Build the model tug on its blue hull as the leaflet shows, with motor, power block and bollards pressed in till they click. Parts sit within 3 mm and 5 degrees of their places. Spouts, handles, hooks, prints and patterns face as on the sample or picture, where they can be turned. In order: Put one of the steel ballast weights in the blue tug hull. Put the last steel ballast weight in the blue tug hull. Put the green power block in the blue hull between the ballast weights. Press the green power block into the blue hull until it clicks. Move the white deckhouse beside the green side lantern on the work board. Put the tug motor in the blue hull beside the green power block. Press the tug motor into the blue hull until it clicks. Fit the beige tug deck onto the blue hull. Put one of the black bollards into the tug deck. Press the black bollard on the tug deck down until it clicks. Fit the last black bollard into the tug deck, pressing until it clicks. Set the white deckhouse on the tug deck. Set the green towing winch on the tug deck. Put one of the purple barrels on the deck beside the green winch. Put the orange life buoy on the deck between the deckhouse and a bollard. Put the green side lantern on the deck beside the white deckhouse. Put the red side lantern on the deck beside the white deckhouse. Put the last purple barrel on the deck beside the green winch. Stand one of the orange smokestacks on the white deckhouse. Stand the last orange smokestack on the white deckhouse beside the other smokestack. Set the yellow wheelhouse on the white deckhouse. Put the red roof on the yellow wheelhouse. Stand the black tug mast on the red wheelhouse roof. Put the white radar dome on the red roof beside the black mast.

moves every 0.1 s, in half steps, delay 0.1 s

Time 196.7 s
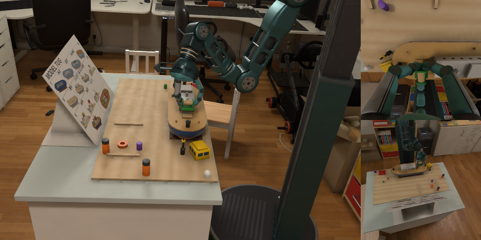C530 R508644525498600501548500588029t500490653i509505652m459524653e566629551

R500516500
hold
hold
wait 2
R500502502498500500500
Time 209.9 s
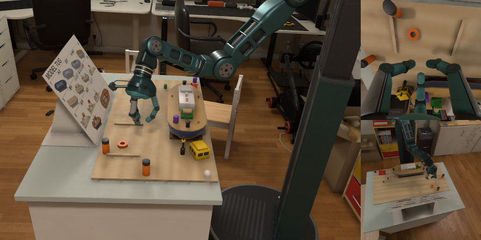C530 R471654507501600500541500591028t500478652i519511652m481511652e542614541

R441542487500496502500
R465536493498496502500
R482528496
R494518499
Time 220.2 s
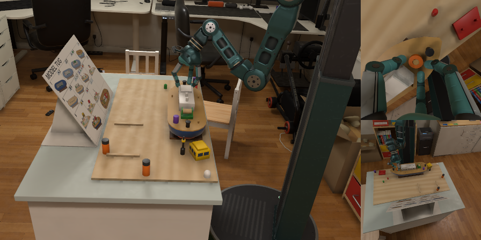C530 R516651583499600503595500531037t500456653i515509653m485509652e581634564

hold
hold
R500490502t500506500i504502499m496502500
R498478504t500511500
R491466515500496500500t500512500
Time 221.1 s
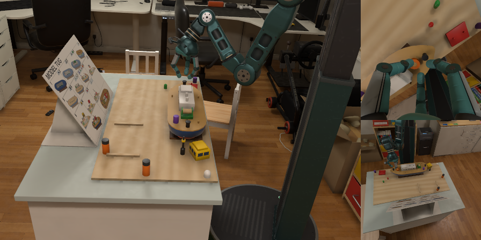C530 R511644590500600502593500536029t500475652i519511652m481511652e572631570

R448522584500486500500t500500501i501500501m500500501
R444530589498484500500t500512496i489494494m511494494
R444532587498482500500t500501500i503502500m497502500
R449536580500484500500t500499501
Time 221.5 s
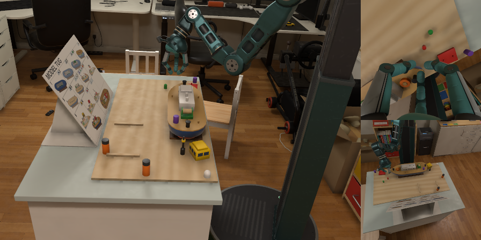C530 R501648607501600500589499546012t500482650i511506649m489506649e563625580

R458542568500486502500i508505504m491505504
R469546549500490502500t500499501
R479546530500492502500
R489538515
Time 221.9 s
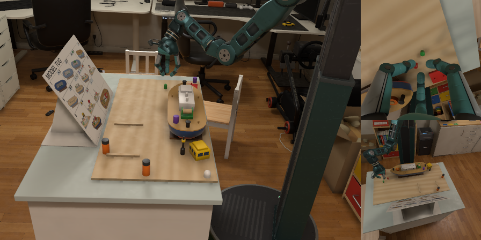C530 R493657619501600499584500554027t500478652i519511652m481511652e556619589

R495526508
R500512502
hold
hold
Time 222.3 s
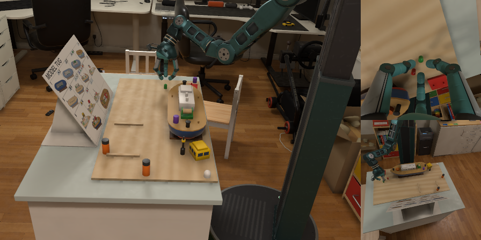C530 R492662621500600500583500555027t500478652i519511652m481511653e556618590

hold
hold
R500506500
R500514500
R502524500
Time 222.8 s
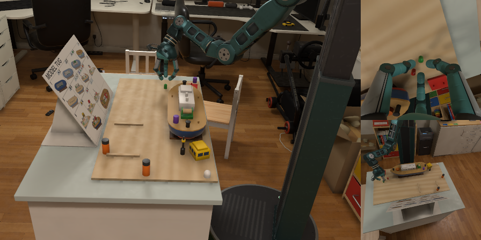C530 R492662621500600500583500555027t500478652i519511652m481511653e556618590

R502534500
R502536500
R500532498
R500522500
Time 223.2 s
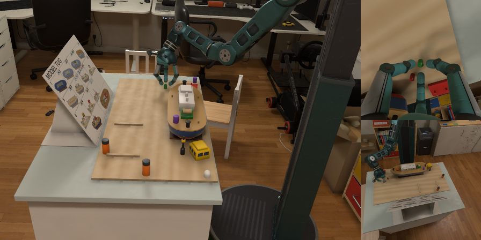C530 R492669621500600500583500555027t500478652i519511652m481511653e557619589

R500516500
hold
hold
hold
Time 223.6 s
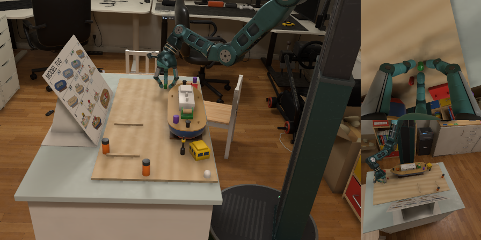C530 R492672621500600500583500555027t500478652i519511652m481511653e557619589

hold
Rt500505500i495497500m505497500
Rt500511500i490494500m510494500
Rt500503499i496498498m504498498
Rt500506497i492496496m508495496
Rt500502499i498499499m502499499
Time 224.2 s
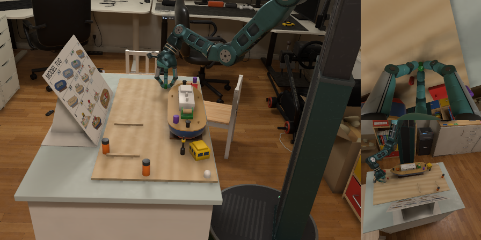C530 R492672621500600500583500555013t500485652i513507653m487507653e557619589

Rt500505499i494497498m506496498
Rt500506498i493496497m507496497
Rt500505498m508496497
Rt500505498i493496497
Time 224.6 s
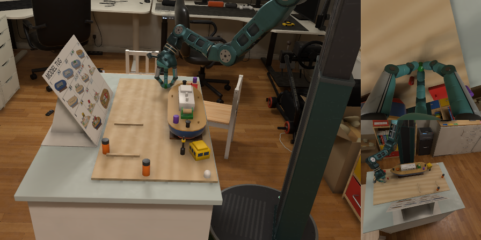C530 R492672621500600500583500555011t500486652i512507652m488507652e557619589

hold
hold
R500496500
R500482500e500482498
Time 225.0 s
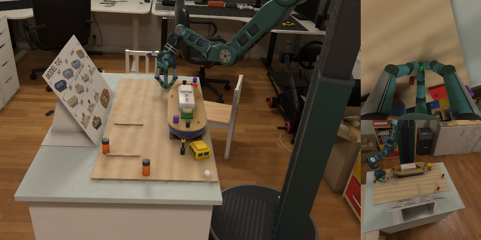C530 R492672621500600500583500555011t500486652i512507652m489507652e557619589

R500464500e500464500
R500450500e500454500
R500448498e500456500
R500450500e500456500
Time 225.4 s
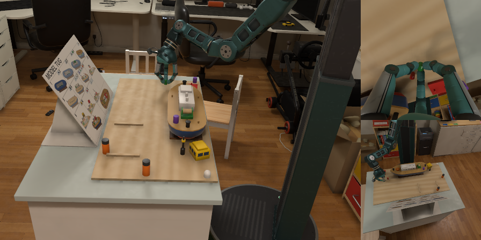C530 R492665621500600500583500555011t500486652i512507652m489507652e557614589

R500460500e500456500
R500474500e500462498
R500490500
hold
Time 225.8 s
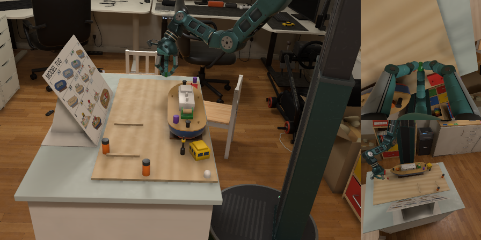C530 R492657621500600500583500555011t500486652i512507652m489507652e557605589

hold
hold
hold
R500488500
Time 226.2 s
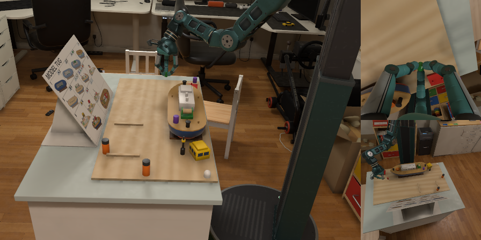C530 R492657621500600500583500555011t500486652i512507652m489507652e557604589

R500474498
R503450494
R507432487
R517426471500498500500
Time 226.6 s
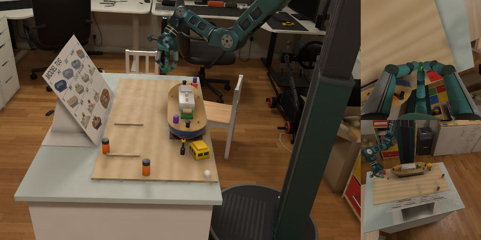C530 R492650620500600500583500555011t500486652i512507652m489507652e557604589

R528434454500496500500
R540452435500492500500
R549472422500490500500
R554488411500488500500
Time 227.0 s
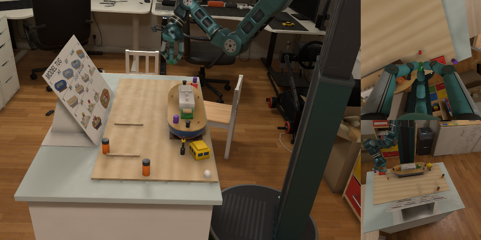C530 R499638610499600500581501558011t500486652i512507652m489507652e560607585

R559498405500486498500
R561502401500482498500
R561502401498480500500
R559500401498478500500
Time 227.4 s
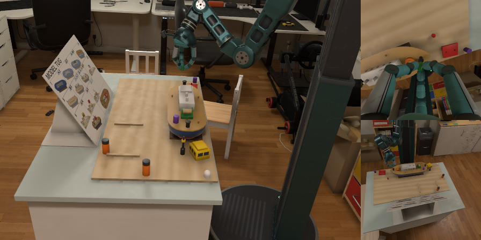C530 R511637590499600501574500567011t500486652i512507652m489507652e570614574

R559504403498476500500
R554516409500476500500m508496496
R547530420498478500500
R533544443498482500500
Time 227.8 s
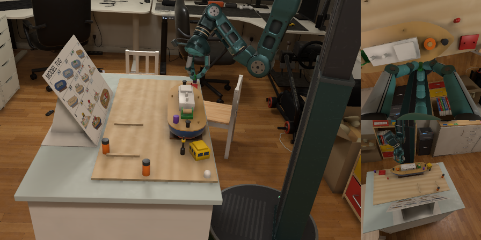C530 R522639571498600501562500578011t500486652i512507652m489507652e582619563

R521550468498488500500
R509544487
R502530496500498500500
hold
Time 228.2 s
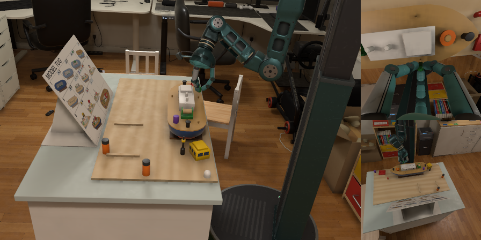C530 R526648565498600500557501582011t500486652i512507652m489507652e592620558

R500504500
hold
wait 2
R500502500
R500506500498502498500
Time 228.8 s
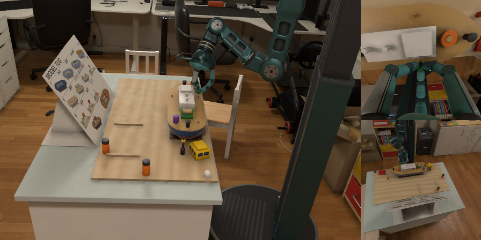C530 R526649565498600500556501583011t500486652i512507652m489507652e593620558

R500510500
R500510502498500498500
R500512500
R500512500
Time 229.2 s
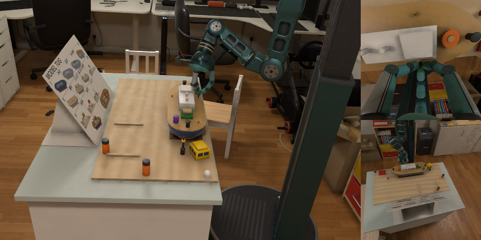C530 R526651565500600499557501582011t500486652i512507652m489507652e593620558

R500512500
R500512500
R500512500
R500512500t500504499m508496496
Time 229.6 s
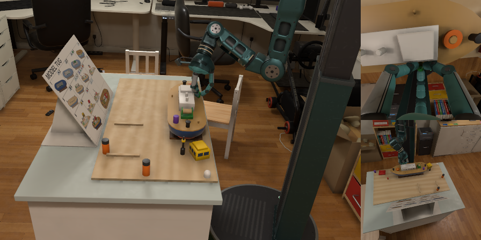C530 R526653565500600499557501582011t500486652i512507652m489507652e594620558

hold
hold
hold
Rt500503499i495497498m506498497
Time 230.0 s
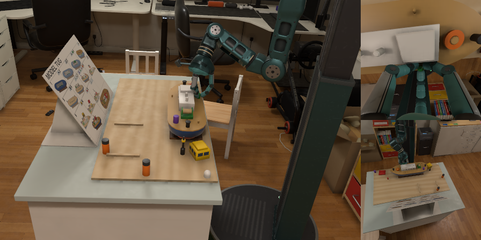C530 R526654565499600499557501582011t500486652i512507652m489507652e594620557

Rt500501499i499499499m502499499
Rt500499500i501500500m499500500
Rt500498500i501501500m499501500
Rt500498500i502501500m498501500
Rt500497500i502501500m498501500
hold
Rt500497500
hold
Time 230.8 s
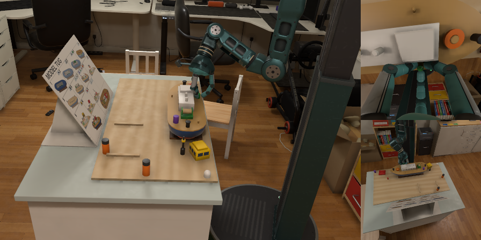C530 R526654565499600499557501582017t500482652i515508652m486508652e594620557

Rt500498501
Rt500498501
R500498500t500498501
R502496500
hold
Rt500501500m499501500
hold
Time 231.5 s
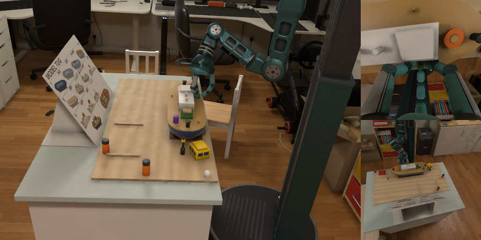C530 R527654565499600499557501582019t500481653i515508652m485508652e594620557

Ri501500500
R500498500
R500490500
R500478500
R498458504
R493444509
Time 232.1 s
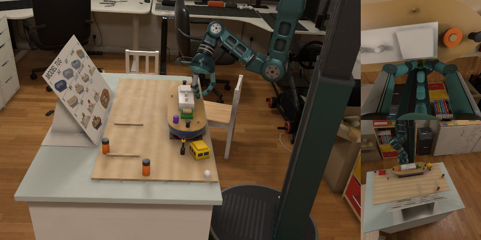C530 R527652565500600499557501582019t500482653i515509652m485509652e594620558

R484444523500502502500
R474454540
R465474559502504502500
R457492572502504504500
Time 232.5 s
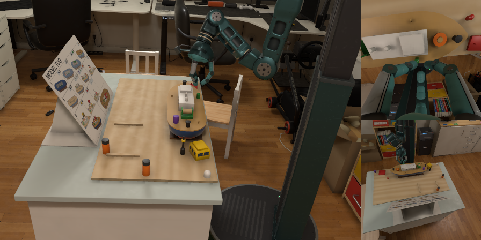C530 R524641569498600499557502582019t500482653i515509652m485509652e586619561

R451508580503504506500
R446516585
R444522587
R446522587502498498500
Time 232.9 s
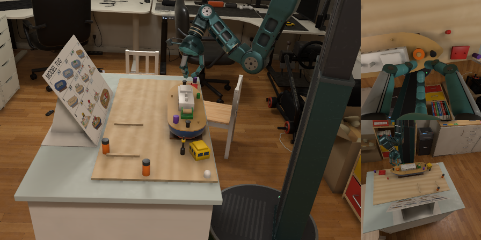C530 R514642585496600501559502580019t500482653i515509652m485509652e576617569

R448526582500496496500
R455532572501494494500
R463546559500492496500
R472558546500492498500
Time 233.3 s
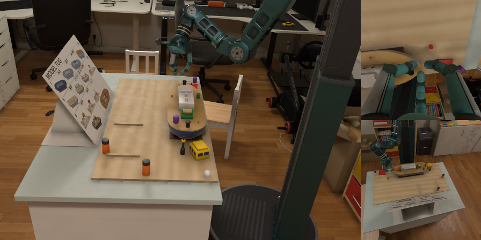C530 R504647602499600500557501582019t500482653i515509652m485509652e565611579

R484560527500492498500
R493552513
R495536506
R498524502
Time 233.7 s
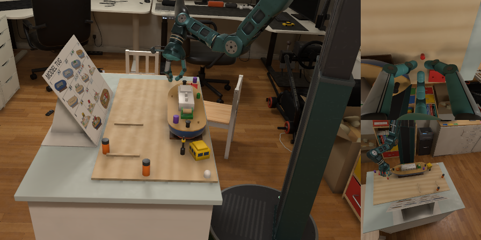C530 R499659609501600500553500585019t500482653i515509652m485509652e561608584

hold
hold
hold
Ri507504500m493504500
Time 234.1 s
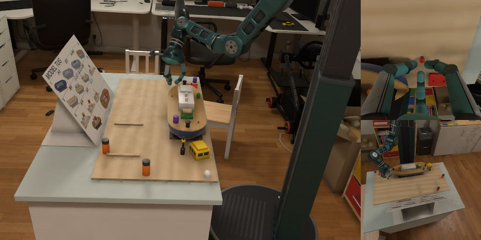C530 R499662609500600500553500585019t500482653i515509652m485509652e561608584

hold
hold
hold
hold
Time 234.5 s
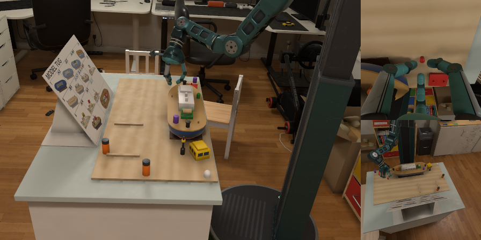C530 R499662609500600500553500585029t500482653i522513652m478513652e561608584

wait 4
R500506500
R502514500
R502526502498498500500
R500534502
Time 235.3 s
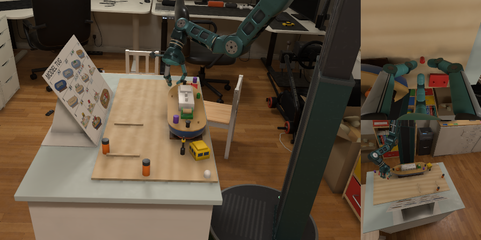C530 R499664609500600500553500585030t500482653i522513652m478513652e561608583

R498534502
R500532500
R500524500
R500516498
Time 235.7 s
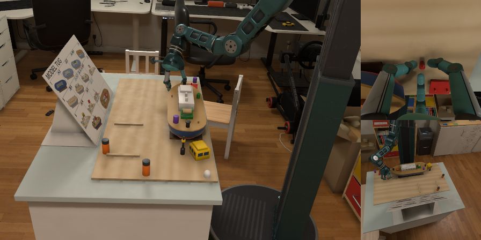C530 R499670609500600500552500585030t500482653i522513652m478513652e560608584

hold
hold
hold
Rt500508500i490494500m510494500
hold
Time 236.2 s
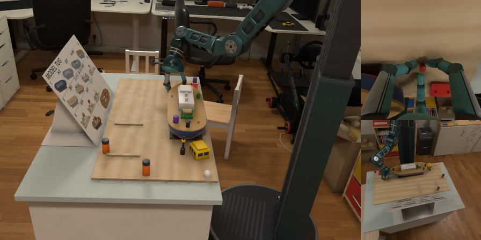C530 R499672609500600500552500585030t500482653i522513652m478513652e560608584

hold
hold
Ri497498499m503498499
Rt500502499i495497499m505497499
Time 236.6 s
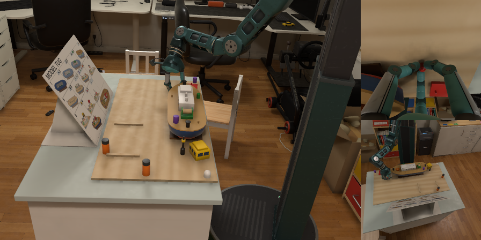C530 R499672609500600500552500585012t500489653i514508653m486508653e560608584

Ri494496499m506496498
Rt500503498i493496498m507496497
Rt500504498i492495496m508496496
Ri491495495m508495495
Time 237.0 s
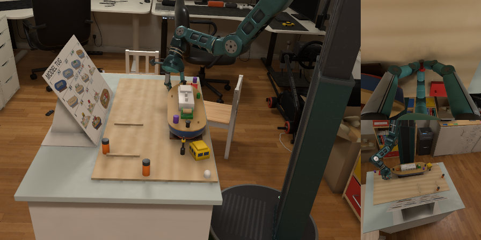C530 R499672609500600500552500585011t500489653i513508654m487508653e560608584

hold
hold
R500496500
R500482500e502482500
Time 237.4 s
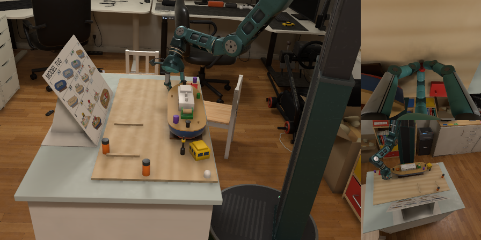C530 R499672609500600500552500585010t500489652i513507653m487507653e560608584

R500464500e502464500
R500454500e500454500
R502460500e500456500
R500470500e500466500
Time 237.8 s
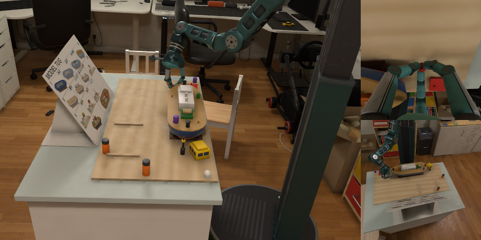C530 R499665609500600500552500585010t500489652i513507653m487507653e561602584

Re500482500
hold
hold
hold
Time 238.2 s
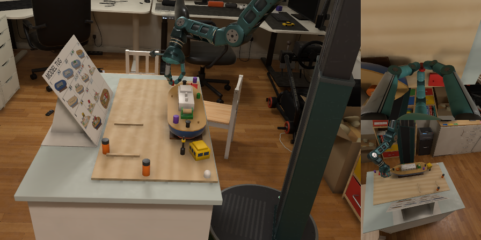C530 R499662609500600500552500585010t500489652i513507653m487507653e560597584

hold
R502488500500502500500
R500476496500504500500
R501464488500512500500
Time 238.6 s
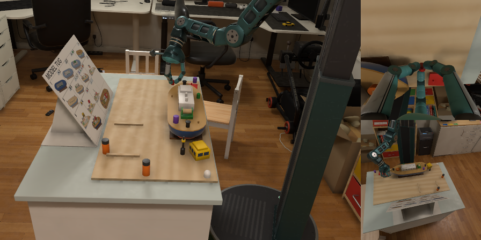C530 R499660609500600500553500585010t500489652i513507653m487507653e561598584

R500454476500520500500
R499452464500530500500
R499456450500536498500
R499466442500538498500
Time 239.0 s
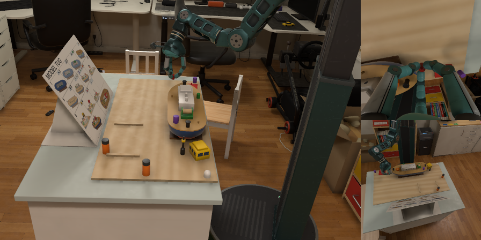C530 R499651603500600500566500575010t500489652i513507653m487507653e564601580

R500472436500538500500
R500480436500538500500
R498482434500538500500
R498484434500538500500
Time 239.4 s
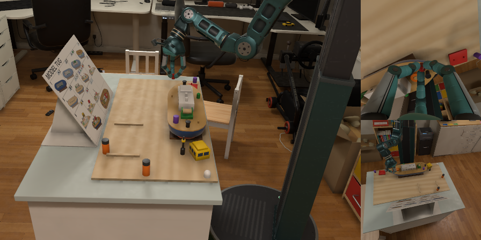C530 R499646591501600500584499554010t500489652i513507653m487507653e570605571

R500484434500538500500
R500486434500538498500
R500488434500538498500
R498494438500534500500
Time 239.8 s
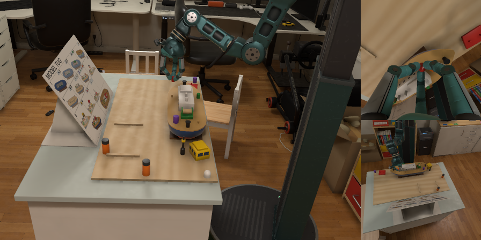C530 R499643577501600500595499530010t500489652i513507653m487507653e574607564

R499504444500530500500
R500516454500524500500
R501528464500518500500
R500530480500510500500
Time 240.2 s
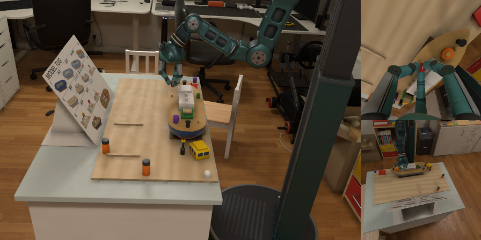C530 R499644566501600500599499510010t500489652i513507653m487507653e577608560

R499522492
R500512498
hold
hold
